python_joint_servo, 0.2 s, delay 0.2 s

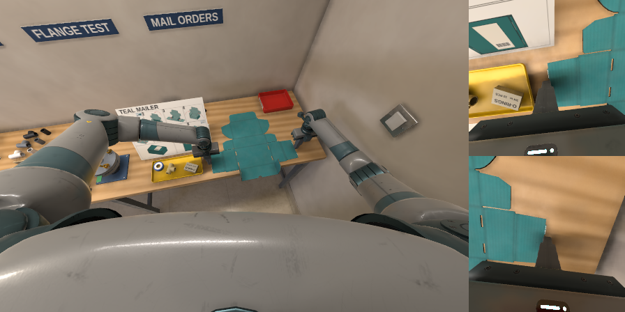R joints 31 32 -38 71 42 -83 7, 610 -365 12, 0 -1 -100, 21 -98 1, 0. L joints 60 30 -108 95 58 -63 89, 496 152 12, 0 1 -100, 21 -98 -1, 0. Torso joints 927. Base. Head 1 63. Camera 118 1 832, 46 1 -89, 2 -100 0
right.servo_j([0.543, 0.557, -0.664, 1.241, 0.734, -1.455, 0.122])
right.gripper.move(0.000)
left.servo_j([1.056, 0.521, -1.881, 1.654, 1.015, -1.105, 1.561])
left.gripper.move(0.000)
torso.move(0.927)
base.move(0.000, 0.000, 0.000)
head.move(0.019, 1.095)

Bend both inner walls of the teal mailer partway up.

right.servo_j([0.541, 0.570, -0.657, 1.299, 0.751, -1.495, 0.144])
left.servo_j([1.087, 0.538, -1.860, 1.724, 1.029, -1.142, 1.584])
base.move(0.000, 0.000, -0.001)
